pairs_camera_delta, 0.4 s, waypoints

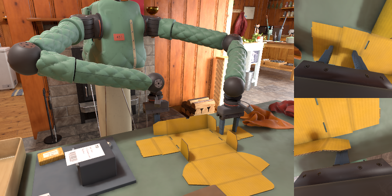R 46 135 947, 6 98 20, -96 12 -27, 0. L 372 149 934, 1 94 33, -96 11 -27, 60. Base. Camera 470, -1 -94 -33

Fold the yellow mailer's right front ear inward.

R: position x=-2 y=+8 z=-10 rotation rx=-0.1 ry=-0.2 rz=+0.5 | L: position x=+0 y=+13 z=+4 rotation rx=-0.1 ry=+0.0 rz=-0.1 | base forward=+0 left=+0 turn_left=+0.0
